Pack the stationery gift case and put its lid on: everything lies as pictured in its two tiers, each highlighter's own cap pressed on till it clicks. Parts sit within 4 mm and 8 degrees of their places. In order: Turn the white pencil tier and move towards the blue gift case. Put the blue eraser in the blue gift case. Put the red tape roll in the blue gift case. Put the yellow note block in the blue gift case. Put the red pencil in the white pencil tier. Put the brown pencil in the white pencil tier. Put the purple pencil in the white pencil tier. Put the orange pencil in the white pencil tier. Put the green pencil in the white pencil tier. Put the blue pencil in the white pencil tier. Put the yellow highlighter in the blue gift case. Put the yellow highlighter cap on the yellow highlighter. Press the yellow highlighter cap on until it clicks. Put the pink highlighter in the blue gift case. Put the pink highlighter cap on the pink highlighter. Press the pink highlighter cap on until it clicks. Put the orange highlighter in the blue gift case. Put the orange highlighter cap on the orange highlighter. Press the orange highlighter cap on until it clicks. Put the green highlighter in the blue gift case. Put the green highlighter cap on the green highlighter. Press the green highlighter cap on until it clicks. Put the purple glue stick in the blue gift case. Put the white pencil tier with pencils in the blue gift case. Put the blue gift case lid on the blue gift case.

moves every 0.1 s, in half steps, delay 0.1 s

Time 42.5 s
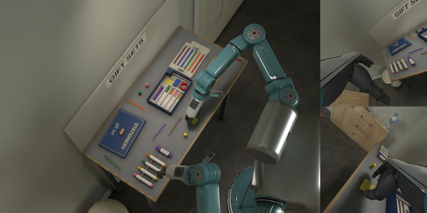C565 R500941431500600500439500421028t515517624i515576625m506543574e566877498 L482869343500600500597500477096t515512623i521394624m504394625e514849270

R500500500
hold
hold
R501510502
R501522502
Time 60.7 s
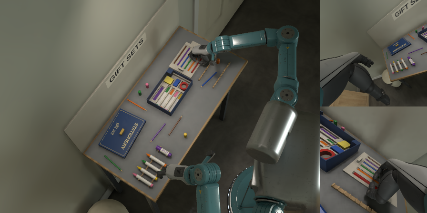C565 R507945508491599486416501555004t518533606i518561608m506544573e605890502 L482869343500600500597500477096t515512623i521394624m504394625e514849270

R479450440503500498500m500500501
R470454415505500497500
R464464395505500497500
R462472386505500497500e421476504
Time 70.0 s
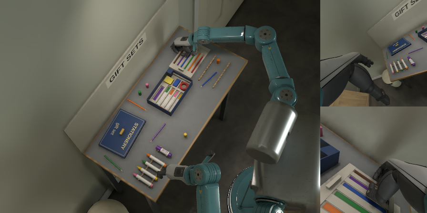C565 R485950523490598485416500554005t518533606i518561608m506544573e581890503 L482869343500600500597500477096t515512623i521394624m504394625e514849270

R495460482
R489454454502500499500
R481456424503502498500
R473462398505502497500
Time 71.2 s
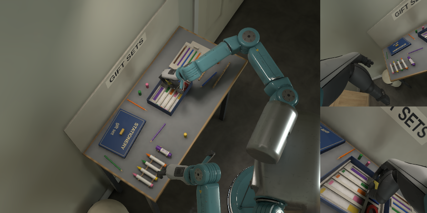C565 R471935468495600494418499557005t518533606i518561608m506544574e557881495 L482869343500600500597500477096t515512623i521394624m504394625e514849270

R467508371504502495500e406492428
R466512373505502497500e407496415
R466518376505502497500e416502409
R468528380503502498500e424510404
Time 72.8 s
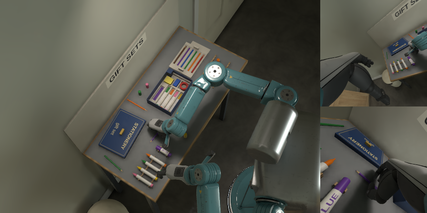C565 R458950417500600500420500561007t518531606i518563608m506544574e523887459 L482869343500600500597500477096t515512623i521394624m504394625e514849270

R502514499
R500508500
R500504500
hold
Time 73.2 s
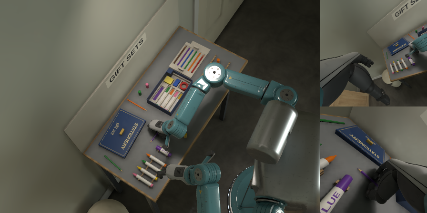C565 R458952417500600500420499561008t518531606i518563608m506544574e523888458 L482869343500600500597500477096t515512623i521394624m504394625e514849270

Ri499500500
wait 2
Rt500505500i501495500
hold
Ri501495500
Ri500495500
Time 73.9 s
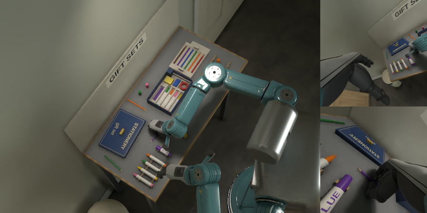C565 R458952417500600500420499561001t518535606i519559608m506544574e523888459 L482869343500600500597500477096t515512623i521394624m504394625e514849270

Ri500495500
Rt500501500i501495500
Rt500502500i501495500
Rt500503500
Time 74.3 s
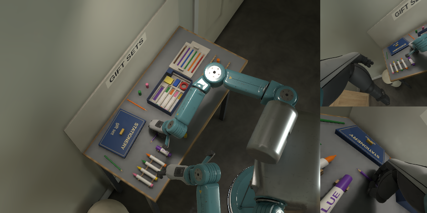C565 R458952417499600500420499561000t518536607i519554608m506544574e523888459 L482869343500600500597500477096t515512623i521394624m504394625e514849270

Rt500500499i500499499
R500502500499500498500t500502498i500497498m500500498
R500500500i500497497m500500497
R500492500t500503498i500496498m500500497
R500486500m500500497
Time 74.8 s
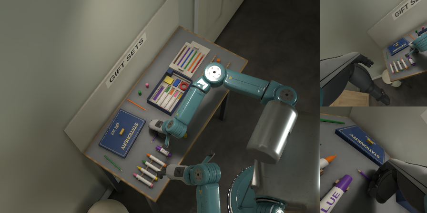C565 R458952417500600500420500561000t518536606i519553608m506544572e523888459 L482869343500600500597500477096t515512623i521394624m504394625e514849270

R500480500m500500497
R500474500m500500497
R500464500m500500497
R500458500e501472502
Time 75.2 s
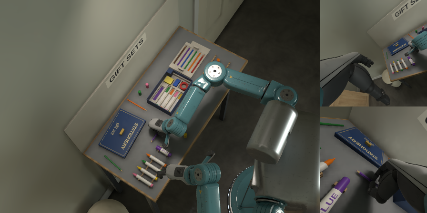C565 R458948417500600500421500561000t518536606i519553608m506544569e523886459 L482869343500600500597500477096t515512623i521394624m504394625e514849270

R500460500m500500497
R500470500
R500484500
hold
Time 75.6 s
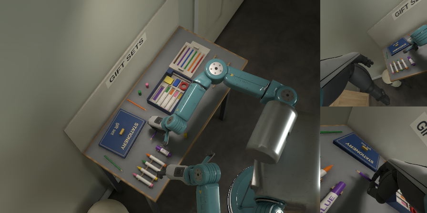C565 R458940417500600500420500561000t518536606i519553608m507544565e523881459 L482869343500600500597500477096t515512623i521394624m504394625e514849270

hold
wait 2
B501499497
B504498489
B508497477
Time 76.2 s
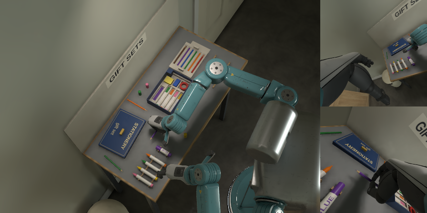C565 R458939418500600500421500561000t518536606i519553608m507544565e524881461 L482869344500600500597500477096t515512623i521394624m504394625e512849272

B513495464
B517493453
B519491444
B522489437
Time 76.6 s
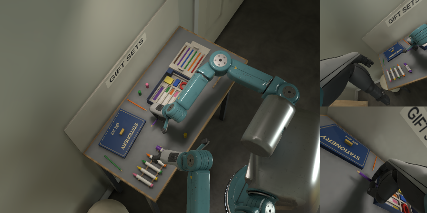C565 R461940440500600500429500570000t518536606i519553608m507544565e532881476 L475869364500600500594500465096t515512623i521394624m504394625e495849291

B524488431
B525488426
B525487424
B525487425
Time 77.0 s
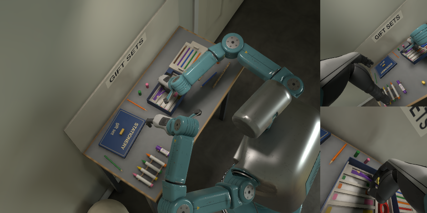C565 R472940478500600500446500584000t518536606i519553608m507544565e551881498 L470870400500600500584500446096t515512623i521394624m504394625e473849326

B525488428
R500500500 B524489432
B521490438
B518491446
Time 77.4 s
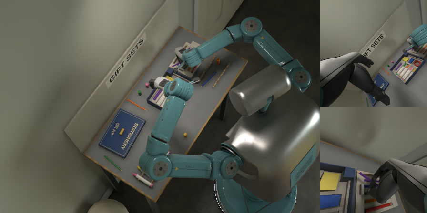C565 R491940512500600500465500594000t518536606i519553608m507544565e572881515 L472870437500600500570500429096t515512623i521394624m504394625e459849363

B515493455
B512495466
B508497478
B503498490
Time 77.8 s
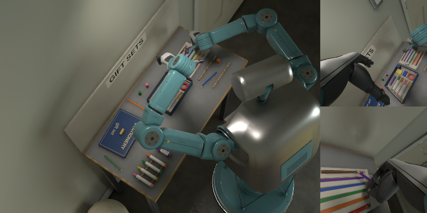C565 R505940529500600500477500597000t518536606i519553608m507544565e582881521 L477869457500600500561500421096t515512623i521394624m504394625e456849380

hold
hold
hold
hold
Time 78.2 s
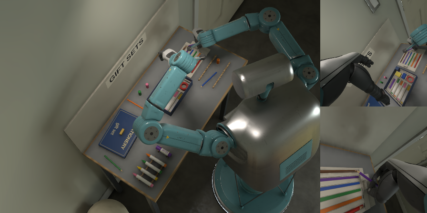C565 R508939531500600500478500598000t518536606i519553608m507544565e585881522 L478869459500600500560500420096t515512623i521394624m504394625e456849383

hold
hold
R493500497500492500500
R486500493500482500500
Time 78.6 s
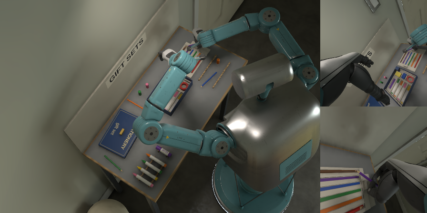C565 R507940531500600500476500597000t518536606i519553608m507544565e585882522 L478869460500600500560500420096t515512623i521394624m504394625e456849383

R478500486500472500500
R471502481500462500500
R461504478500452500500
R455506475500444500500
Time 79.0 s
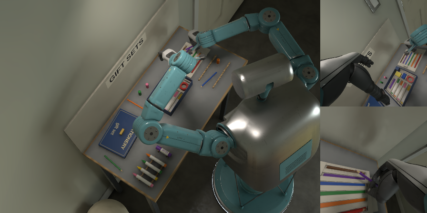C565 R502940528500600500456500590000t518536606i519553608m507544565e585882522 L478869460500600500560500420096t515512623i521394624m504394625e456849383

R453510473501442502500e497510499
R456516474501444502500e493510497
R465522480500454500500e493514497
R474526486500466500500e493516497
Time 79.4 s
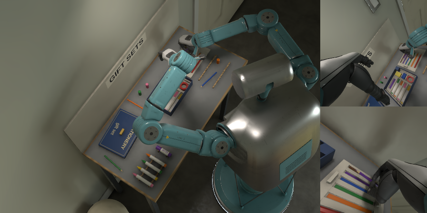C565 R493942523500600500424500565000t518536606i519553608m507544565e583884521 L478869460500600500560500420096t515512623i521394624m504394625e456849383

R484522491498480501500
R493514497
R497506499501498502500
R500502500
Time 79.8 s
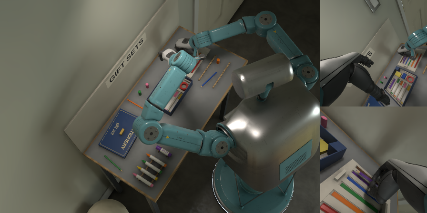C565 R490946521500600500416500555000t518536606i519553608m507544565e582887521 L478869460500600500560500420096t515512623i521394624m504394625e456849383

hold
hold
hold
R500504500494502502500
R502510499491504504500
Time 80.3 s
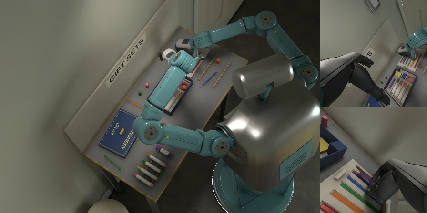C565 R490947521500600501416499554000t518536606i519553608m507544565e582887521 L478869460500600500560500420096t515512623i521394624m504394625e456849383

R502512499490504507500
R502512499490504507500t501503500i501496498
R502510499
hold
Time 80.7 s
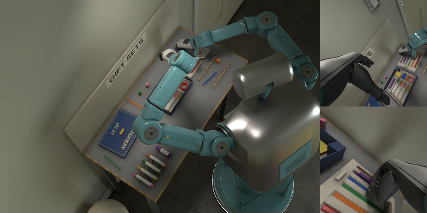C565 R490949521496600493418500557000t518536606i519553608m507544565e584890522 L478869460500600500560500420096t515512623i521394624m504394625e456849383

R500504500
R500504500
R500504500
hold
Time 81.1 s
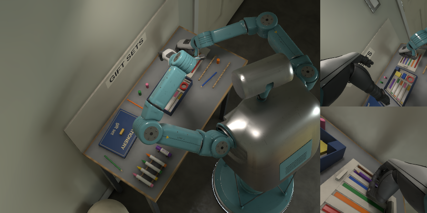C565 R490950520495600493418500557000t518537607i519553608m507544565e584891522 L478869460500600500560500420096t515512623i521394624m504394625e456849383

hold
hold
Rt500501499i500498499
Rt500500499i500499500
Rt500499500i500501500
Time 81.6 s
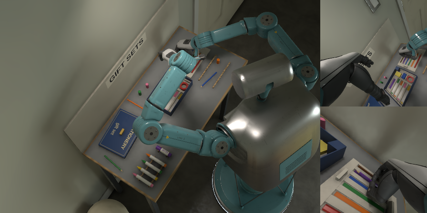C565 R490950520495600493418500557000t518537607i519553608m507544565e584891522 L478869460500600500560500420096t515512623i521394624m504394625e456849383

Rt500498500i500502500
Rt500497500i500503499
Rt500496500i499506500m500500501
Ri499507500m500499505
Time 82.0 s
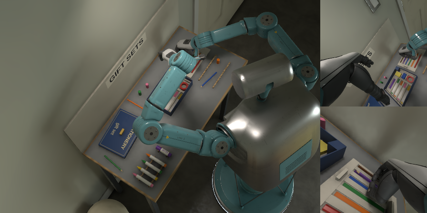C565 R490950520495600493418500557000t518534606i519555608m506544565e584891522 L478869460500600500560500420096t515512623i521394624m504394625e456849383

Rt500499500m500500506
Rm500500506
Rm500500505
R500496500i500502500m500500502
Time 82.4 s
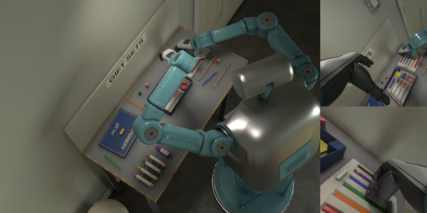C565 R490950520495600493418500557005t518532606i518561608m507544571e584891522 L478869460500600500560500420096t515512623i521394624m504394625e456849383

R500488500i499501500m500500502
R500480500
R500476500i500499500
R500478500
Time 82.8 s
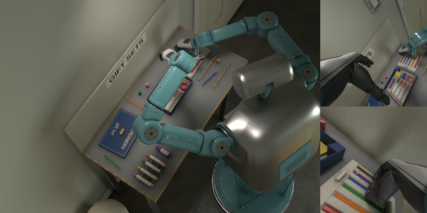C565 R490948520496600493418500557005t518533606i518562608m507543574e584890522 L478869460500600500560500420096t515512623i521394624m504394625e456849383

hold
hold
hold
Lm500501500
Li498500500m500515500
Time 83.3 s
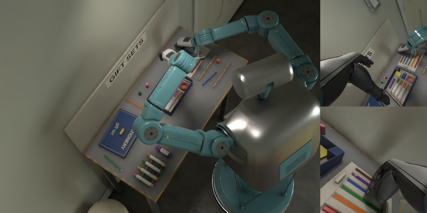C565 R490945520495600493418500557005t518532606i518561608m507543574e585888522 L478869460500600500560500420096t515512623i521394624m504394625e456849383

Li496500500m500547485
Li495500500m501556465
Lm502543453
Li498500500m502519463
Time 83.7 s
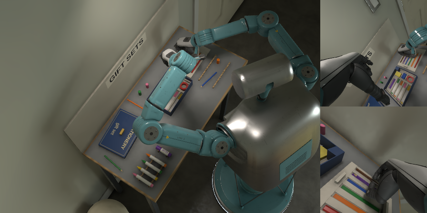C565 R490945520495600493418500557005t518532606i518561608m507543574e585888522 L478869460500600500560500420074t515512623i516395624m505451594e456849383

hold
hold
Lm500501498
L497506499500502500500t500495501i499505501
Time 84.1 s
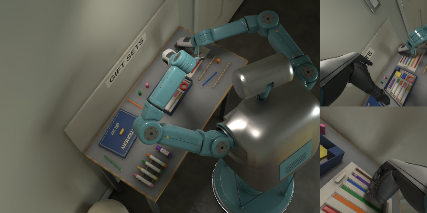C565 R490945520495600493418500557005t518532606i518561608m507543574e585888522 L478869460500600500560500420072t515512623i516395624m506456575e456849383

L490516499500508500500t500489501i499511501
L482530498500514500500t500488501i500511501
L473544496500520500500t500489499i500512496
L465556494500526500500t500490494i500513488
